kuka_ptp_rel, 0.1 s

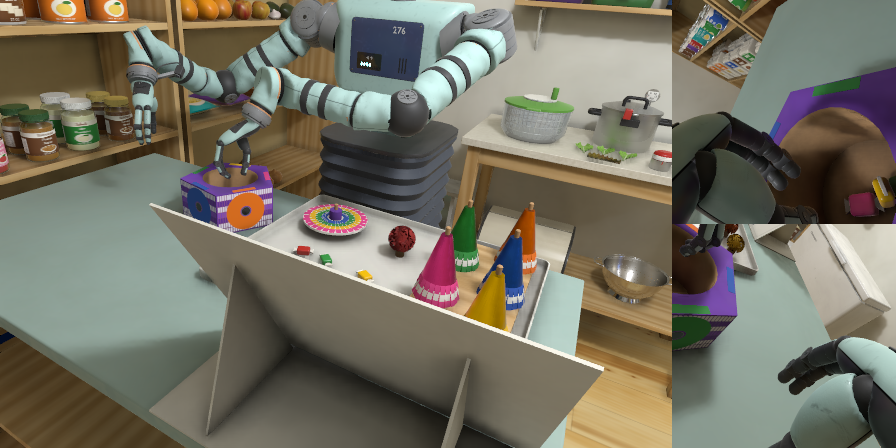R joints 24 46 8 94 99 -106 5, 487 -383 155, -1 0 -100, 79 62 -1, 66, tips 13 0 105, 18 78 106, 3 78 106. L joints 68 1 -64 78 54 -95 82, 455 -161 108, 6 10 -99, -88 47 -1, 24, tips 12 -19 105, 18 -56 106, 3 -57 105. Torso joints 331. Base. Camera 1159 483 470, -78 -43 -45, -50 86 6

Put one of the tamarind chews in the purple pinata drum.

L: PTP_REL {A1 -1.19, A2 2.10, A3 0.94, A4 2.57, A5 0.54, A6 -3.34, A7 3.95}
L: GRIP(46.1)
L: SET_thumb({thumb_x 0.0, thumb_y 2.2, thumb_z 0.0})
L: SET_index({index_x 0.0, index_y -3.0, index_z 0.0})
L: SET_middle({middle_x 0.0, middle_y -2.5, middle_z 0.0})
